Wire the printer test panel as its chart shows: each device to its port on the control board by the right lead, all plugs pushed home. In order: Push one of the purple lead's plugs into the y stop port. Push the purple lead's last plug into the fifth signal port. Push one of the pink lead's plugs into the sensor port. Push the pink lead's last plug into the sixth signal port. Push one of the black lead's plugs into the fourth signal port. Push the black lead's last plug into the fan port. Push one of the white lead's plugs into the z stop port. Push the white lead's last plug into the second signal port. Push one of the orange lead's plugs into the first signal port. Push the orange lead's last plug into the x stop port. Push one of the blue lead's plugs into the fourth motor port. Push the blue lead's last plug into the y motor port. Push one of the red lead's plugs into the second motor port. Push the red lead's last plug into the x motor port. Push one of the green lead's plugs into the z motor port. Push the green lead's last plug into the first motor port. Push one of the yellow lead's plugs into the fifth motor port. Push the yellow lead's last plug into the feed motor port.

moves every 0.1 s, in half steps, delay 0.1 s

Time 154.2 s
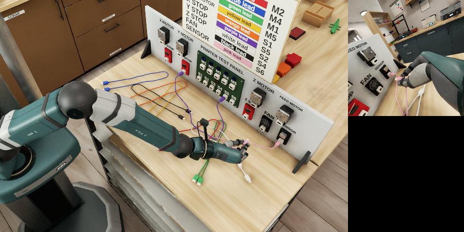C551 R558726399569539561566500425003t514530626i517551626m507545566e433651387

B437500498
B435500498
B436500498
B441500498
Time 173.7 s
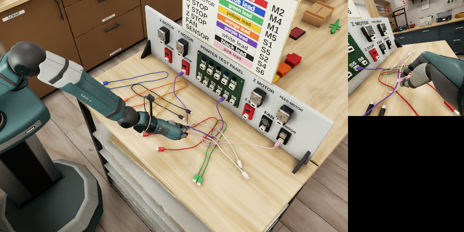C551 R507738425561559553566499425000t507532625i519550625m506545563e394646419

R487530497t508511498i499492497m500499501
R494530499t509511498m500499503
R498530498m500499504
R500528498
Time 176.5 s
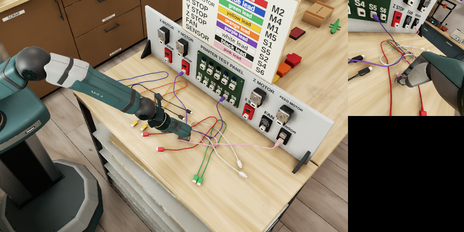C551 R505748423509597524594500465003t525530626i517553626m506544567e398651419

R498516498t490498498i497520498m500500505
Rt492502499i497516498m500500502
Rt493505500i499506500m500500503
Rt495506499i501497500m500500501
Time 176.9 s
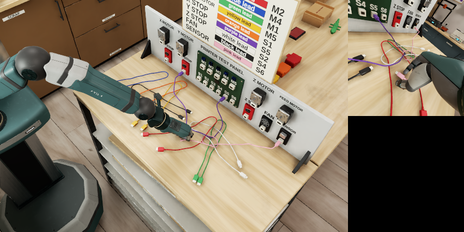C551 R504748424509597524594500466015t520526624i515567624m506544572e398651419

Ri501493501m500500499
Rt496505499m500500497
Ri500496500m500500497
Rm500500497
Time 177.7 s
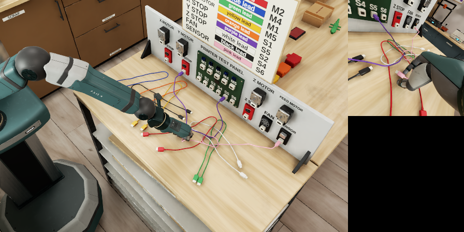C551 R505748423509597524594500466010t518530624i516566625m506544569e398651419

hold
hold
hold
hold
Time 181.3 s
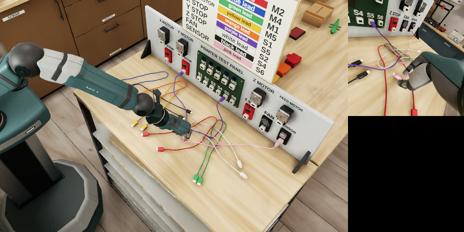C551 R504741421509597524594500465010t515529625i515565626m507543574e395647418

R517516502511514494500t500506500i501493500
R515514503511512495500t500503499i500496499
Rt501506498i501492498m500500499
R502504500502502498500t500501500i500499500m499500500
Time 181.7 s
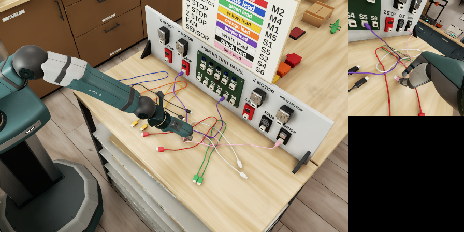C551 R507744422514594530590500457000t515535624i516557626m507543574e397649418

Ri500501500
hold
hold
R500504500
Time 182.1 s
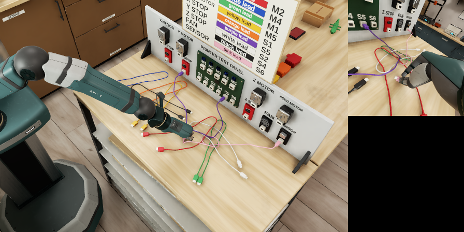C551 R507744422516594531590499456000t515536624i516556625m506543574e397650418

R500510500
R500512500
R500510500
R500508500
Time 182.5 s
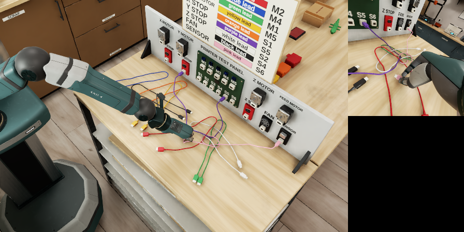C551 R508746422516594531590499456000t515536624i516556625m506543574e398650418

R500506500
R500506500
R498508498t499498500i499503501
R498508498i499504501
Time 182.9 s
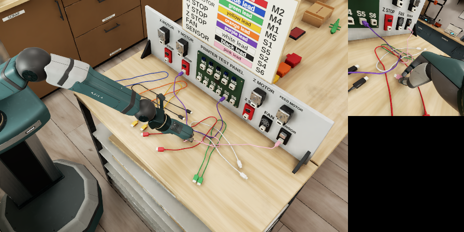C551 R508747422516594531590499456000t515536624i516556625m506543574e398651418

R500510498i499504500
R500510500t499498500
R500508500
R500510500i500500501
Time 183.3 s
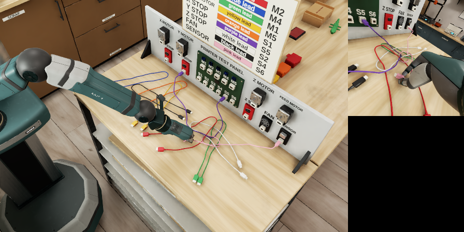C551 R508748422516594531590499456003t515534625i516560625m506543574e398651418

Ri500499500
hold
Rt500505500i501493500
R500508500i501494500
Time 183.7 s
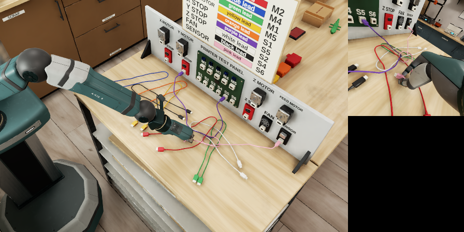C551 R508748422516594531590499456003t515534624i516559626m506543574e398652418

Ri500499499
R500508500t500504499i501495498
Rt500507497i501492497m501500498
Rt501511496i502488496m501500497
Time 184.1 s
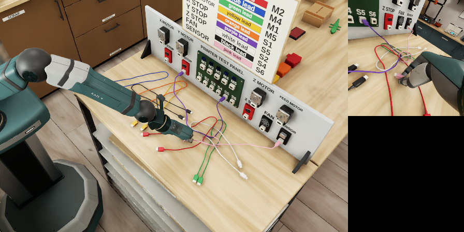C551 R507748422516594531590499456000t515535625i516557626m506543574e398652418

hold
Rm500500497
Rm500500497
Rt500508498i501493498m500500498
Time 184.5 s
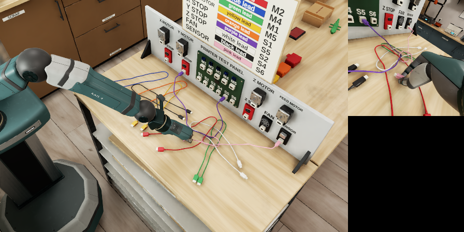C551 R507748422516594531590500456000t515535624i516555625m507543570e398652418

Rt500503499i500498499m500500501
R500504500t500499500i500501500m500500502
R500496500t500497500i500503500
R500486500t500503500i500501500m500499503
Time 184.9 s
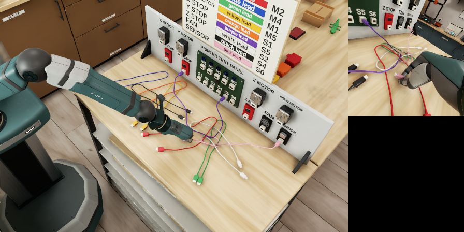C551 R507748422515594531590500456001t515534624i516557626m507543571e398651418

R497482505500500500500t500504499i500496499m500500503
R494486510t500509498i501492498m500500501
R496494509t501510497i502488496m500500497
R499498504500500500500t501510497
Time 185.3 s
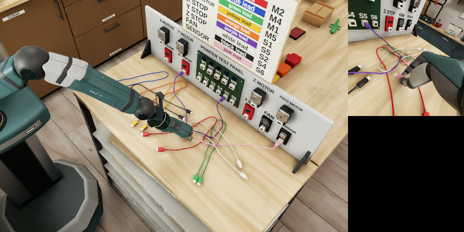C551 R507745423515594531590500456000t515535624i516557626m507543573e397650419

Rt501510497m500500497
Rm500500497
Rt501511497m500500497
hold
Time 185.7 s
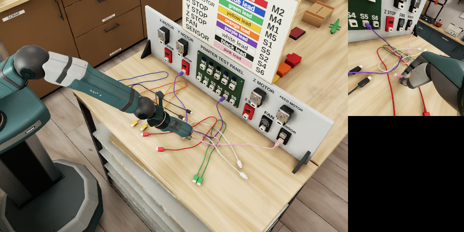C551 R507745424515594531590500456000t515535624i517555625m507543569e397649419

Rm500500497
R500504500
R500510500t501509497i501491497m500500497
R500512500t501508497i501492497m500501498
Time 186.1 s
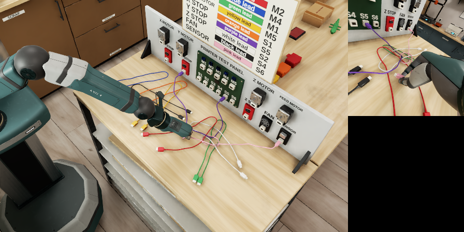C551 R507746424515594531590500456000t515536624i517556625m507543566e397650419

R500510500i501493498m500501498
hold
Rt501510497i501491497m500501499
R502500498i501490496
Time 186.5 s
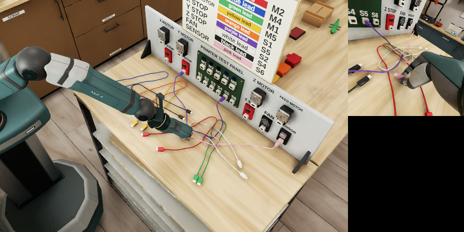C551 R507747424515594531590500456000t515536624i516556626m507544563e398651419

R503500497
R505500497
R505502497
R505502497t502511497
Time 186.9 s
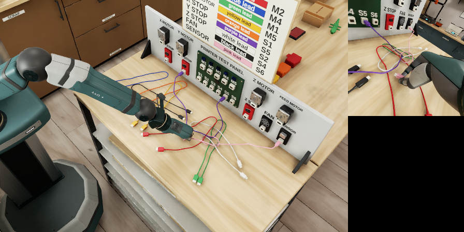C551 R508747424515594531590500456000t515536624i516555625m507545563e398651419

R505500497t501510497i502490497
R507500496
R505500495
R505502495
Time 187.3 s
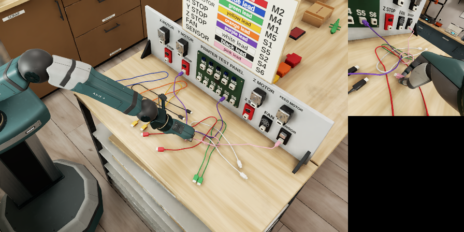C551 R509748423515594531590500456000t515536624i517555625m507545563e399652419

R505502497i501491497
R505502497t501509498i501492497
R505502497500502500500t501508498
R503502497i501493498
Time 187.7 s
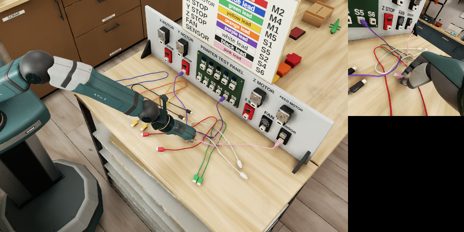C551 R510748422515594531590500456000t515535624i517555625m507545563e400654418

R502502498500500500500t500507498i500494498m500500501
R500504500t500506498i500495498m500500502
R496506501i501495498
R495508503t500504499i501497499m500500502
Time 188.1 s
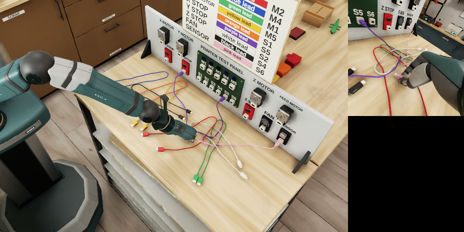C551 R510748422515594531590500456000t516535624i516555625m507545564e400654418

R495510503t499501500i500501500m500497505
R496512501t499499500i499502500m500497506
R496514501t499498501i499502500m499499507
Ri499502500m499501505
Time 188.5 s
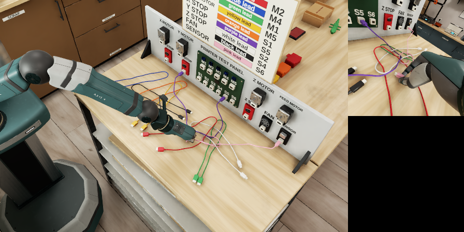C551 R510748422516594531590499456000t516537624i516558626m507542570e400653418

R498516500t499497501
R498516500t499496501
Rt499499500i500499499
R498514500t500504499i501494499
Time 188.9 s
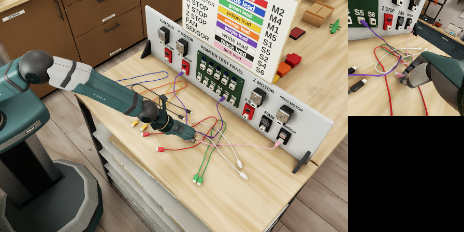C551 R510748422516594531590499456000t516537624i516559625m506543574e400653418

Rt500508497i502490497m500500497
R500512500t500510497i502489497
Rm500500497
Rt500509497m500500497
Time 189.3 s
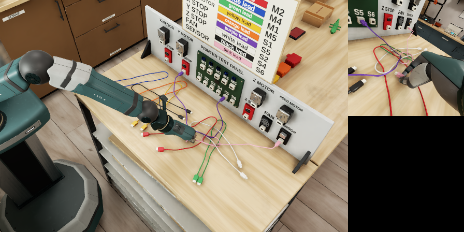C551 R510748422516594531590499456000t516538624i516558625m506543571e399653418

Rm500500497
hold
Rm500500497
hold
R498512502t500505498i501494497m501500500
Rt499498500i500500499m500500502
Rt499494501i499504500m500498505
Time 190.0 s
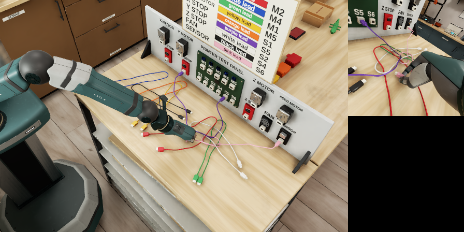C551 R510748422516594531590499456000t516538624i516558625m506544567e400653418

Rt499493501i499505501
Rt498491501m500499504
R498510500t498491501i498505501
R500500498t498491502m500501502
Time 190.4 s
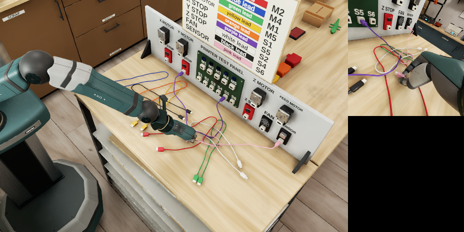C551 R510748422516594531590499456000t516536623i516560625m506542572e400653418

R501490494t498492502i498506501
R500480492t498494501m500501501
R500474492500502500500t499500500m500501501
R501482494t501503499
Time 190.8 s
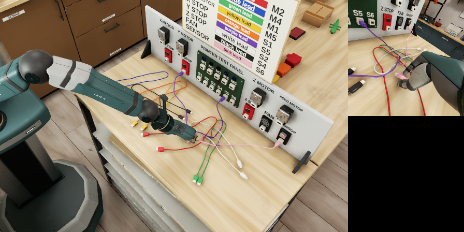C551 R510746421515594530590500455012t514527625i515565626m506543574e399652418

Rt501504500i500498500
Rt501503500
hold
hold
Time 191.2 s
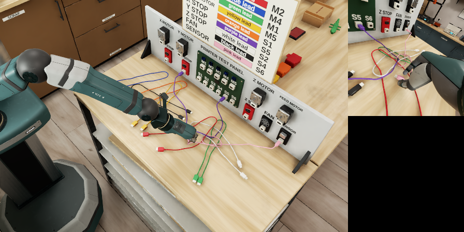C551 R510744421515594531589500455009t515530625i515564626m506544574e398652418

hold
Ri500499500
hold
hold
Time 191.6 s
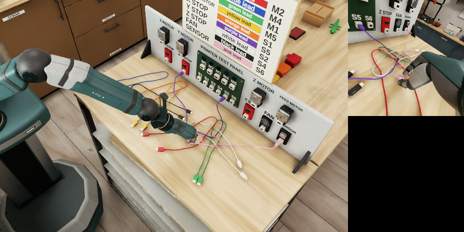C551 R510744421515594531589500455008t515531625i515563626m506544574e398652418

hold
hold
hold
hold
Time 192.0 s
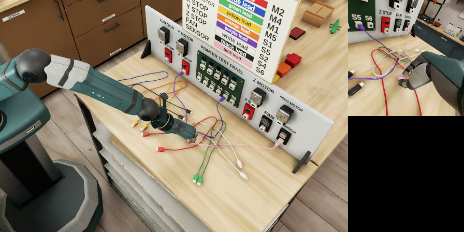C551 R510744421515594531589500455008t515531625i515563626m506544574e398652418

hold
hold
hold
hold
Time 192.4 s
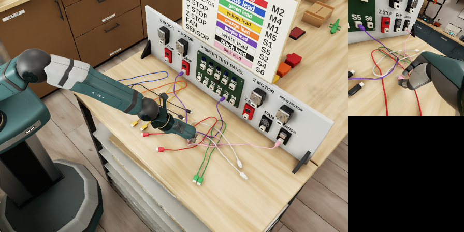C551 R510744421515594531589500455008t515531625i515563626m506544574e398652418

hold
hold
hold
R498498502497494503500t500503499i500496499
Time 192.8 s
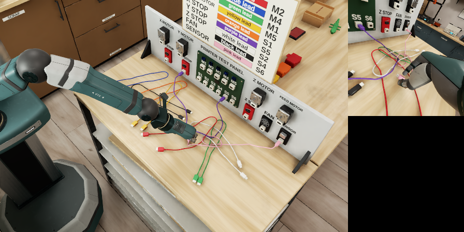C551 R510744421515594531589500455008t515531625i515563626m506544574e398652418

R497496503491488504500t500507498i501492498m500500499
R497496503489486505500t500502499i500497499m499500500
R498494502491488504500t500504499i500496499m500500499
R498496502495492503500t501506498i501495498m500500497
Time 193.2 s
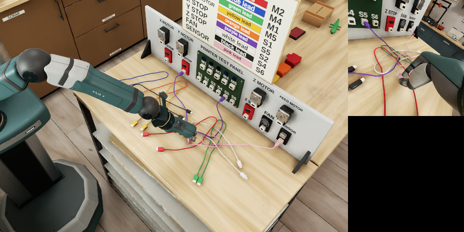C551 R509743421511596526592500462001t515535623i516557625m506544574e398651418

Rt501508498i501492498
Ri501494498m500500497
Rt500504499m500500497
Rt499495502i499505502m500500503
Rt500497501i500503501m500500502
